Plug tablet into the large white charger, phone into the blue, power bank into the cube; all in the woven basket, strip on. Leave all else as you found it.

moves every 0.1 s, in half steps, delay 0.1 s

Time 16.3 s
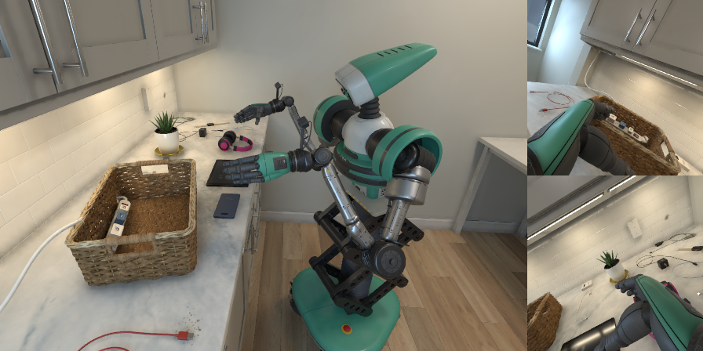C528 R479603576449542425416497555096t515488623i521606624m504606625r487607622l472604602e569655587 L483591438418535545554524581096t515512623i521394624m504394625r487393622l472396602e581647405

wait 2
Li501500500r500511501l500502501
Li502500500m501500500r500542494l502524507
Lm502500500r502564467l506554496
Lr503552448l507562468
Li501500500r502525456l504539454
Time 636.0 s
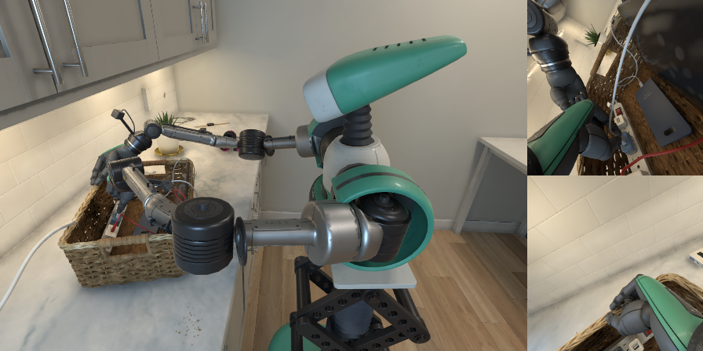C528 R376608439475555420415527546000t515537625i516557626m506544575r490541567l478539559e487598491 L396621427458591497523507403000t512460623i517448625m506455563r490457556l478458552e473576343

L478538495
Ri500497499m501501501r500499500 L476540496
Rm501500501
R489528501i500496499
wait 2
Ri500496499 L473544495t509459476i509541471l500500499
Rm500500499 L473546495t509459475i509542470
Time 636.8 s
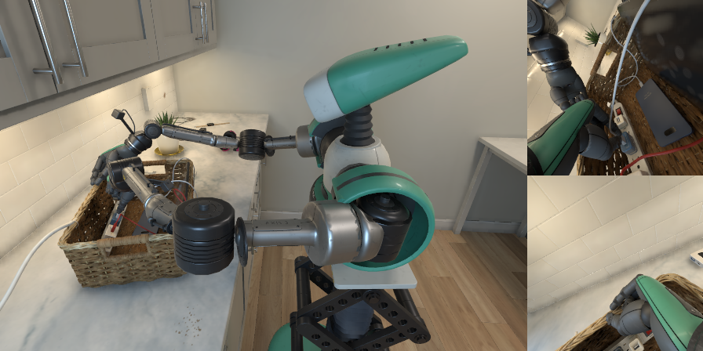C528 R376608439475555420415527545000t515537625i516557626m506544576r490540567l478539559e487598491 L396621427458591497523507403000t512460623i517448625m506455563r490457556l478458551e473576343

L471550496
L471552494t509459474i509542469
hold
Ri500495498m500499499
hold
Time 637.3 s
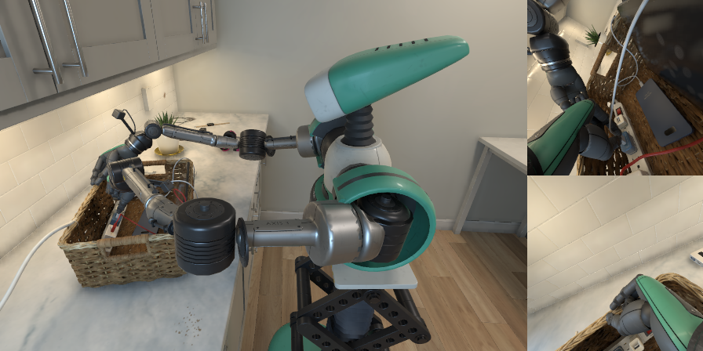C528 R377608439474554420415527545000t515537625i516558626m506544574r490540567l478539559e487599491 L396621426457590497523508403000t513459623i517448626m506455563r490457556l478458551e473576343

Ri500494498
hold
L474544497
L479536497e500504504
Rm501500500 L481528498e500498504
L487520500
Ri500495498 L489512501
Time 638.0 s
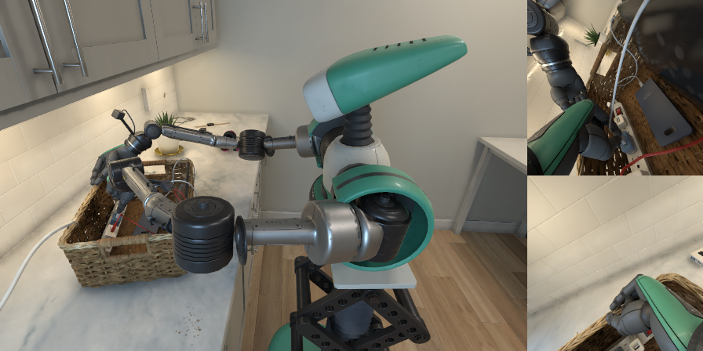C528 R376608439474554420415527546000t515537625i516556625m506543573r490540566l478539559e487598491 L396621426458591497523507403000t512459623i517448626m506455563r490457556l478458551e474575343

L494504501
Rr499501500 L495502503
Ri500498499
Ri500499500m500502502 Lt511469480i506524480l501500500
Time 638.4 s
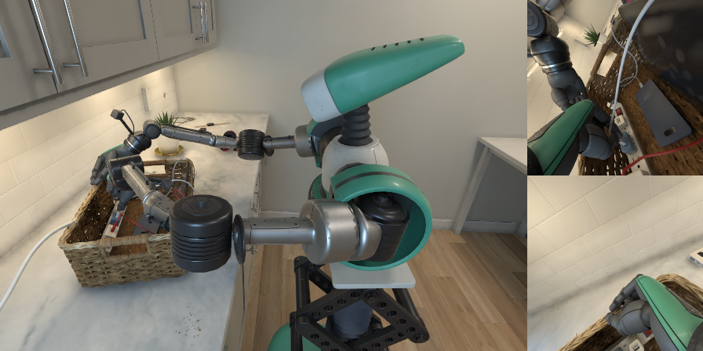C528 R376609439474555420416528546000t515537625i516554625m506542573r490539565l478539559e487598491 L396621426459591496523506403000t509450619i519463619m506455563r490457556l478458551e474574342

Lt511472483i504514489
Rr500502502 Lt511473483
Ri499500500m500502503 Lt511474484i503514489
Ri499501500m500503503 Lt509485491i501504496m500500502r500501502l500501501
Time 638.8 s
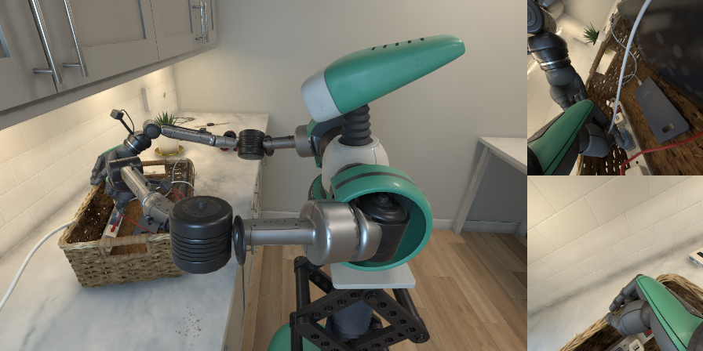C528 R376608439474555421416528546000t515537625i516554625m506543573r490540565l478539559e487598491 L396621425459591495523506403000t510446618i521469615m506455563r490457556l478458551e474574342

Ri499501500m500503503 Lt505509503i497482507m500501503r500501504l501502505
Ri499502501r499501502 Lt504526506i495465510m500501509r500501506l500501506
Lt505529507i494463510m500501506r500501505l501502507
Rm500502503r499501502 Lt508530506i494461508m500500508r500500502
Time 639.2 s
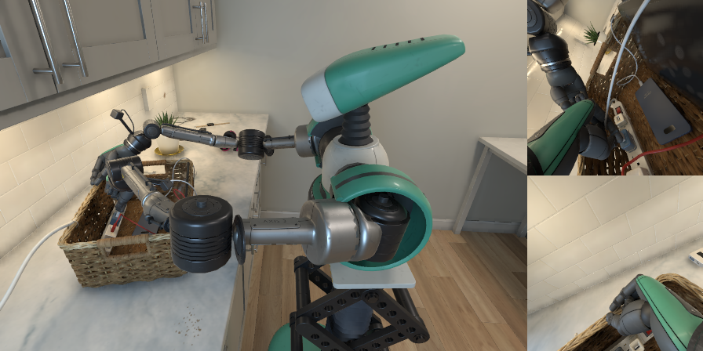C528 R376608439474555421416528546000t515537625i516555625m506544574r490540566l478539559e487598491 L396621426458591496523506403000t508455620i519458618m506456569r490459561l478460556e474574342

Ri499502500 Lt507515503i495463505m500501506r500500502
Ri499502500 Lt501502500i495463504m500500505r500500502l500500501
Li495462504m500500503
Ri499501500r500500501 Li495462504m500500501r499500502
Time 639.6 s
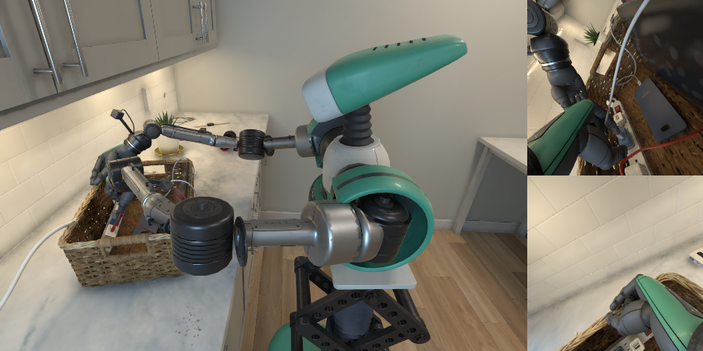C528 R376608439474555421416527546000t515537625i516557626m506544575r490541567l478539559e487598491 L396621425459591496523506403011t515476624i517444621m506456577r490459564l479461559e474574341

Li496461503
Lt500499500i496460503r500501501
Rm501500500 Li496460502m500501499r500501501
Li496459502
Rr500500499 Li496458502m500501498
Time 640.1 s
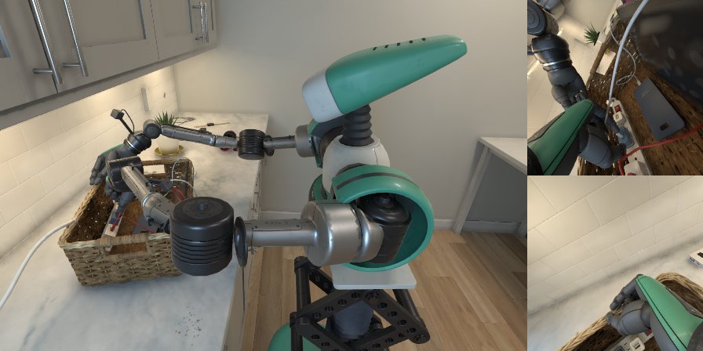C528 R376608439474555421415527546000t515537625i516557626m506545576r490541567l478539559e487598491 L396621424459591496523506403010t515474624i517441622m506456577r490460566l479461559e474574341

Rm500500499 Lt500496500i496476504m500500498
Rm500499499 Lt500494500i498492503m500500498
Ri500499500 Lt500494500i499496502
Rm501499499 Lt500495500i499496503
Ri499500500 Lt500495500i499494503
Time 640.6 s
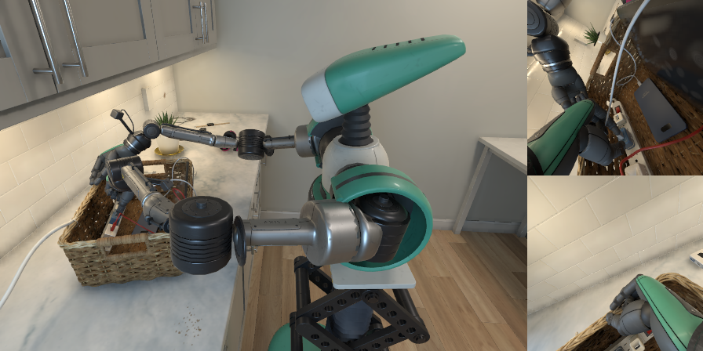C528 R376608439474555420415527546000t515537625i516556625m506544575r490540566l478539559e487598491 L396621426459591496523506403001t515468624i517448622m506457575r490460566l479461559e474574342

Lt500495500i499494504
Rm501500499r500500501 Lt500495500i499495503
Lt500495500i499496503
Lt500494500i499497503
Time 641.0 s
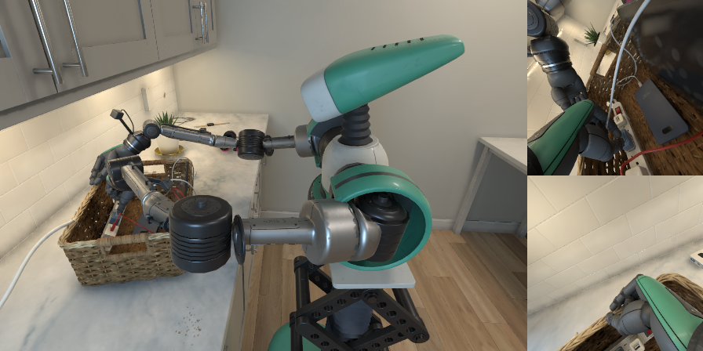C528 R375608439475555420415527546000t515537625i516556625m506544574r490540566l478539559e487598491 L396621426459591496523506403000t515464625i517451623m506457575r490460566l479461559e474574342

Ri499501500 Lt500493500i499497503
Lt500492499i500499501
Lt500490499i500501500
Lt501492498i500499501
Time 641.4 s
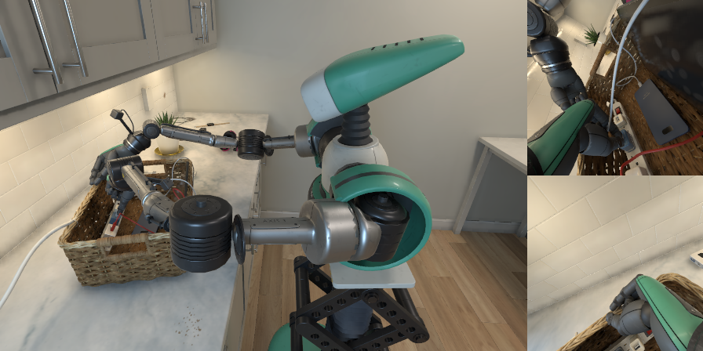C528 R375608439475555420415527546000t515537625i516556625m506544574r490540566l478539559e487598491 L396621426459591496523506403000t514462626i517452624m506457575r490460566l479461559e474574342

Rr500501501 Lt501488496i500503499m500500498r500500499l500500499
Lt502480494i502511496m500500497r500500497l501500497
Lt502478494i502513495m500500497
Lm500500497r500500497l501499497
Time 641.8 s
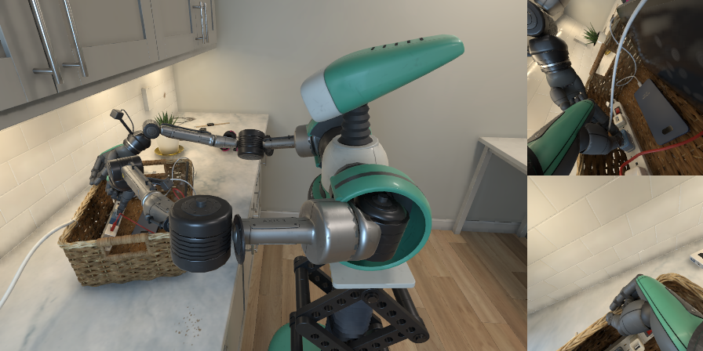C528 R375608439475555420415527546000t515537625i516556625m506544574r490540566l478539559e487598491 L396621426459591496523506403000t513461626i518453624m506456572r490460564l479461558e474574342

Lm500500497r500500497l501499497
Ri499502501 Lt502485496i498508497m500500497
Lm500500497r500499497l500500498
Rm501499500r500502501 Lm500500497l500499499
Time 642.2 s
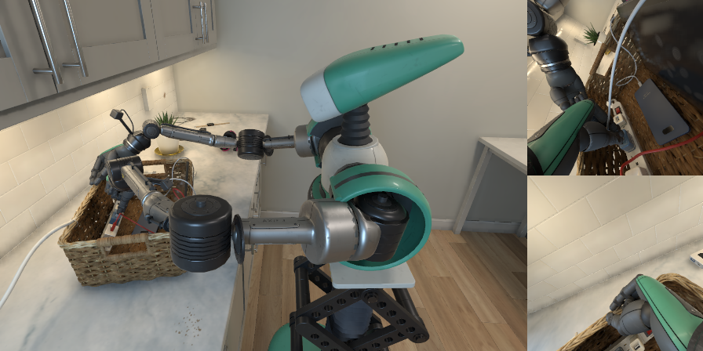C528 R375608439475555421415527546000t515537625i516557626m506544574r490540566l478539559e487598491 L396621426459591496523506403000t513459626i519451625m506456569r490460561l479460555e474574343

L494502501
Lr500499500
Ri499500500 L494502501
Rm501500499 L497502503
Rr500501502 L503502505
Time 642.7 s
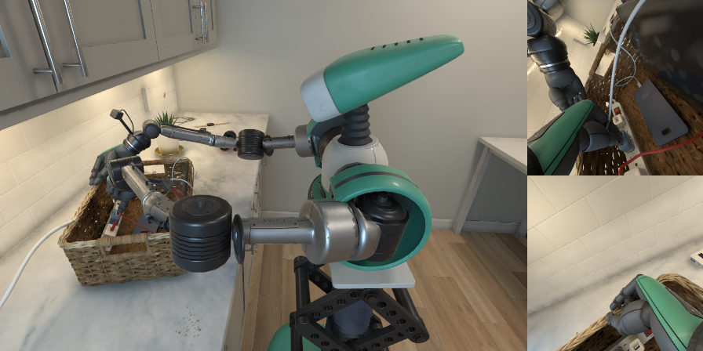C528 R375608439475555421415527546000t515537625i516557626m506543575r490541565l478539559e487598491 L396621427459591496523506403000t513460626i517452625m506455567r490459560l479459554e474574343

Ri500500499 L505502506
Rm501500499 L503504505
L499504503t503484495i502510496
Ri499500500r499501502 Lt503482495i502511496m500500499r500499499
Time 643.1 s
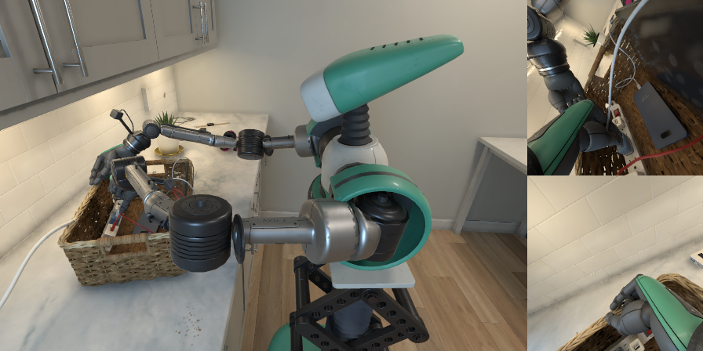C528 R375608439475555421415527546000t515537625i516557625m506544574r491540566l478539559e487598491 L397621428459591496523506403000t513460626i517451625m506456567r490459560l479459554e474574342

Lt503481494i502512495m500500498r500499498l500500499
Lt504480494i502513495m500500497l500499498
Lr499499498
Rr499501502 Lm500500498r499499498
L499500498t504481494l500500499
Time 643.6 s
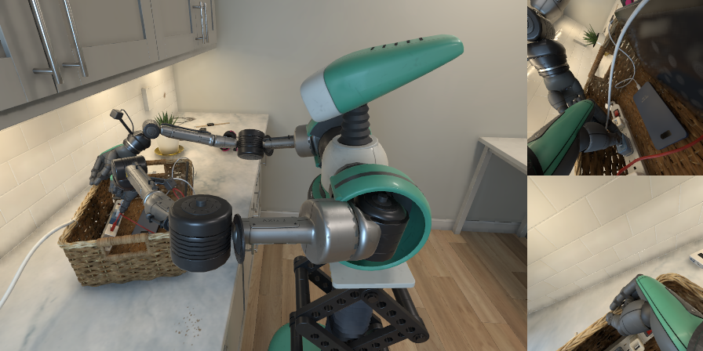C528 R375609439475555421415527546000t515537625i516557625m506544574r490540566l478539559e487598491 L397621428459591496523506403000t512459626i517451625m506455564r490457557l478458552e474574342

hold
Lm500500499
hold
hold
hold
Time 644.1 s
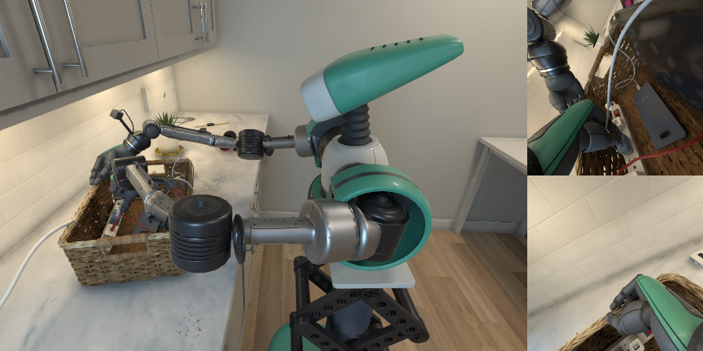C528 R375608439475555421415527546000t515537625i516557625m506544574r490540566l478539559e487598491 L398621428459591496523506403000t512459626i517451625m506455563r490457556l478458551e474574342

Rr500502502
hold
hold
hold
Rr499501503 L496502502
hold
Rm501499499
hold
Rr499502502
hold
hold
Ri500499500
hold
Rr500502502
hold
hold
Rm502500499
Rr499502502
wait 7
Rm501500499
hold
hold
Ri499500500m501499500
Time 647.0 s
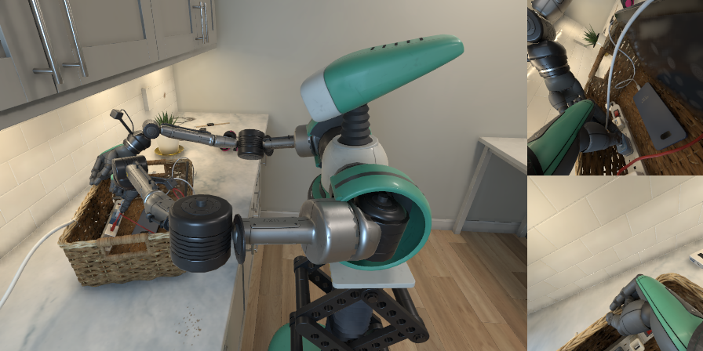C528 R375608439474555421415527546000t515537625i516556626m506543574r490540566l478539559e487598491 L398621428459591496523506403000t512459626i517451625m506455563r490457556l478458551e474574342

Lt504482494
Lt503490497i501506497m500500502r500501502l500501501
Lt503505499i499492500m500503504r501503504l501503503
Lt503515499i498482501m500502508r500502508l501502507
Rr500502503 Lt502516499i498482501m500500509r500501507
Rm501500499 Li499487500r500500505
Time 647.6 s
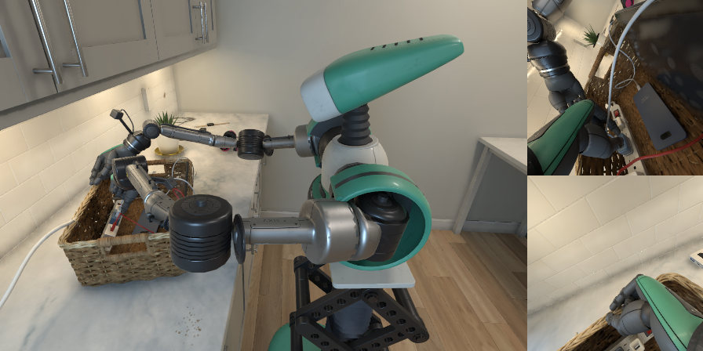C528 R375608439474555421415527546000t515537625i516556626m506543575r490540566l478539559e487598491 L398621428459591496523506403002t515466625i516440626m506458569r490460562l479461556e474574342

Ll500500502
Lm500500502r500500501
Lr500500501l500500501
hold
Ri500501500
hold
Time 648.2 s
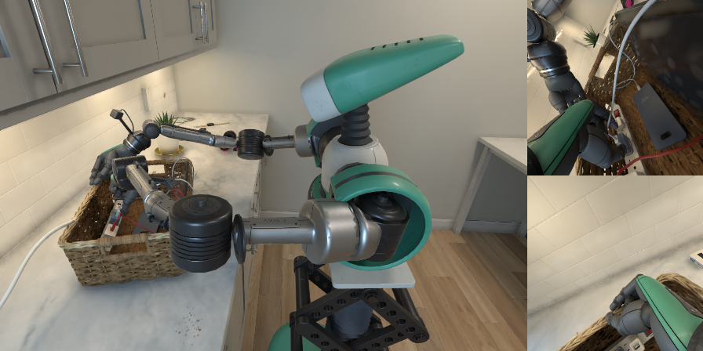C528 R376608439475555421415527546000t515537625i516557626m506544574r490540566l478539559e487598491 L398621428459591496523506403016t515475625i515431625m506457575r490460566l478461559e474574342

hold
R497518499r499502502 L497496499
R497508499 L498486501
R497496499 L501474502
R500484500 L503464503
R503472507i500499500r500501501 L507452501
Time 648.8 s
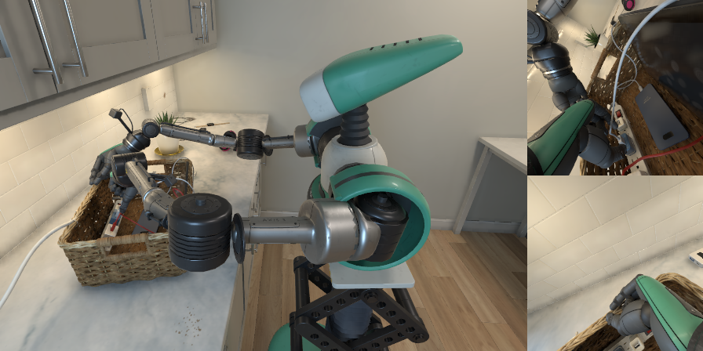C528 R376608439476555420416529546000t515537625i516557626m507543574r490541567l478539559e487597491 L398617428459591496523506403016t515476625i515431625m506456575r490460566l478461559e474571341

R508466512m499500501 L510442502
R512464516r501498498 L512434503m500500499e508464498
R513462518r500499499 L514428502
R512462516r500499499 L514428502
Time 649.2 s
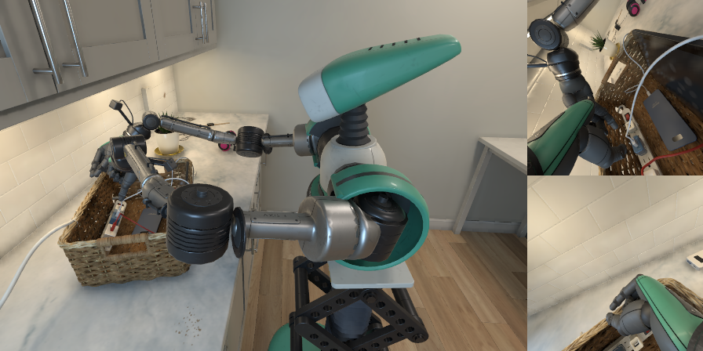C528 R377601442476555420416530545000t515537625i516556626m506543574r490541567l478539559e487595494 L400604428459591496523506403017t515476625i515431625m506456574r490460566l478461559e475565341

R509468515r500499499 L512434503
R506482508 L505458502
hold
L500500500
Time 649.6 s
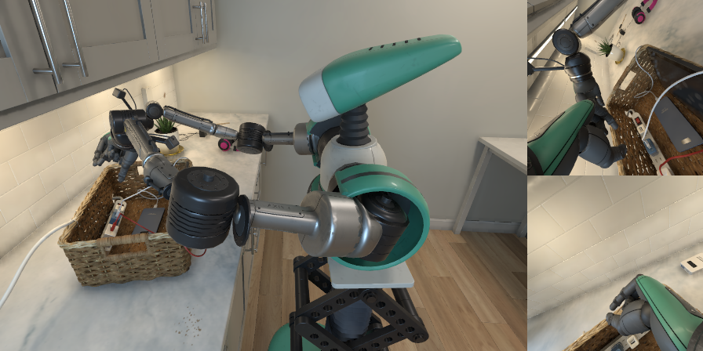C528 R379595444476554420416530545000t515537625i516556626m506543574r490540566l478539559e488593495 L402593429459591496523506403017t515476625i515431625m506456574r490460566l478461559e476561342

hold
hold
hold
L503500501
L504498500
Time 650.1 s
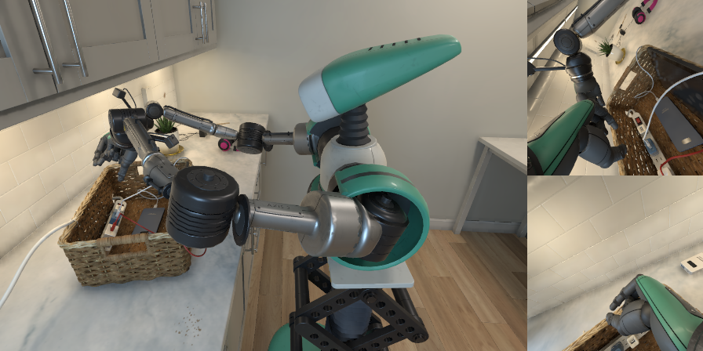C528 R379595444476554420416530545000t515537625i516556626m506543574r490540566l478539559e488593495 L402593429459591496523506403017t515476625i515431625m506456574r490460566l478461559e476561342

L504498500
hold
hold
hold
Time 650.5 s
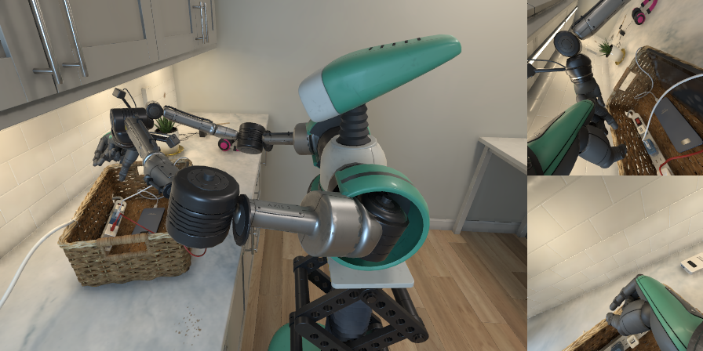C528 R379595444476554420416530545000t515537625i516556626m506543574r490540566l478539559e488593495 L403593429459591496523506403017t515476625i515431625m506456574r490460566l478461559e476561341

R523510516507502501500 L506496466509488500500
R546522534512504503500e534522559 L513490432519476502500e527494415
R561526540514506502500 L519486416523472502500e539494398
R562522539514504502500 L521486417523472502500e541498408
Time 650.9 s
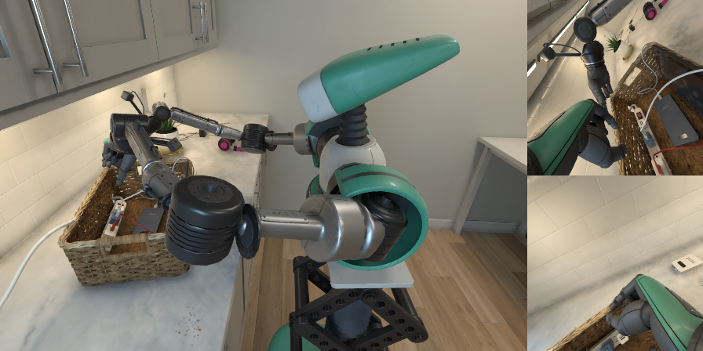C528 R386599450473559424417525550000t515537625i516556626m506543575r490540566l478539559e494597505 L405591418458591500536517408017t515476625i515431625m506456574r490460566l478461559e481560327

R561516540517504503500 L520488420523472502500e544508414
R561512542517504503500 L517490422525474502500e545512422
R561508542516504501500 L517490422524474500500e550514426
R561500542514506502500 L518488419522472501500e553510434
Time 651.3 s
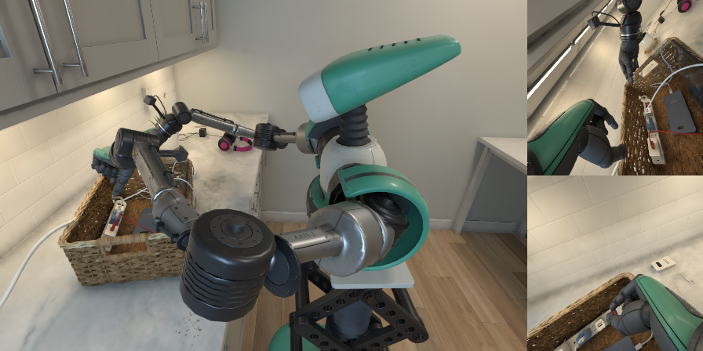C528 R397602458469566432418518554000t515537625i516556626m506543575r490540566l478539559e501599514 L408589403456589507550531419017t515476625i515431625m506456574r490460566l478461559e488562314

R563492541515506504500 L518490419522472501500
R561480542517504503500 L517488422523472502500
R558472539516504501500 L517490422522472501500
R554462536513504500500 L517490422522472501500
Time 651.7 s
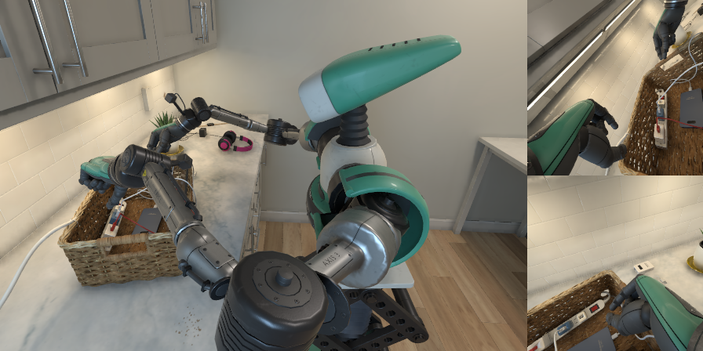C528 R412599468465573442420509560000t515537625i516556626m506543575r490540566l478539559e514597525 L412586384452587513566546441017t515476625i515431625m506456574r490460566l478461559e503567297

R550454532512504501500 L517490422522472501500
R547448531512502501500 L518488421523472502500
R545446530512502501500 L518490421523472502500
R541448527510504502500 L516490426521474501500
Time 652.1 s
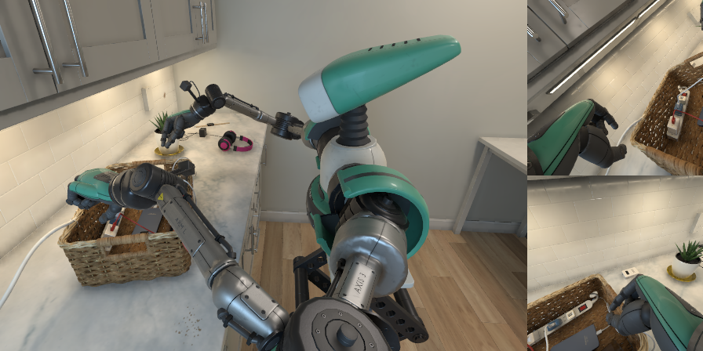C528 R422589475462578449422503562000t515537625i516556626m506543575r490540566l478539559e521592530 L416584367447583518575556464017t515476625i515431625m506456574r490460566l478461559e516573288

R525468517507502501500 L509494454513484500500
R508488507
hold
L496500502
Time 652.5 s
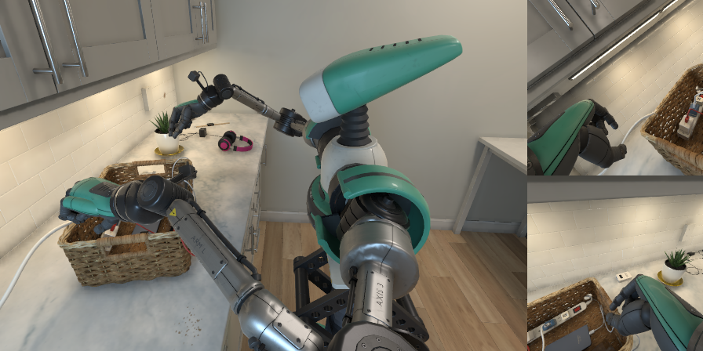C528 R425585478461579452422500563000t515537625i516556626m506543575r490540566l478539559e522590531 L417583361445582519577558473017t515476625i515431625m506456574r490460566l478461559e521575286

hold
hold
L502498499
hold
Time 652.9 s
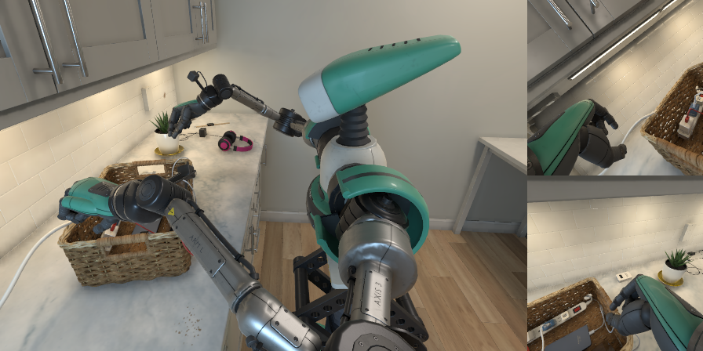C528 R425585478461579452422500563000t515537625i516556626m506543575r490540566l478539559e522590531 L417583361446582519577558473017t515476625i515431625m506456574r490460566l478461559e521575286

R500500500 L500498500
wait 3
B500500502
B498499508
B496496517
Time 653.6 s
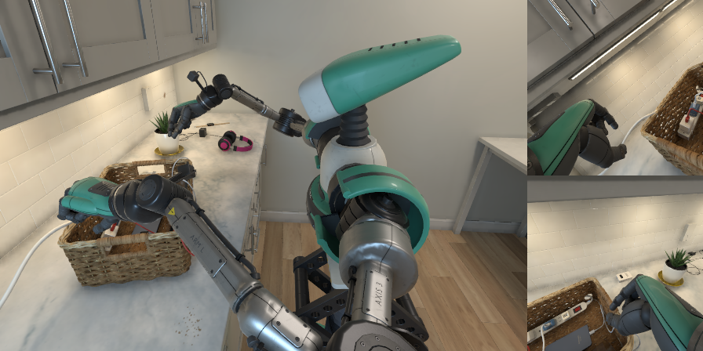C528 R424585477462579452422500563000t515537625i516556626m506543575r490540566l478539559e522590531 L417583361446582519577558473017t515476625i515431625m506456574r490460566l478461559e521575286

B493494526
B491491535
B489489543
B488487551
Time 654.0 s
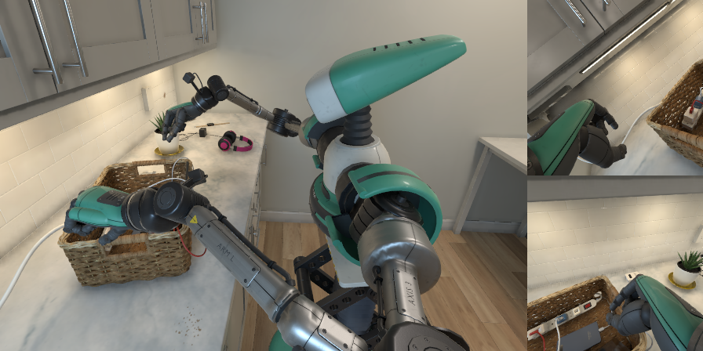C528 R422585468466579449417500556000t515537625i516556626m506543575r490540566l478539559e516590530 L425583351444582514579558480017t515476625i515431625m506456574r490460566l478461559e533575286

B487486558
B485485564
B484483570
B483481574
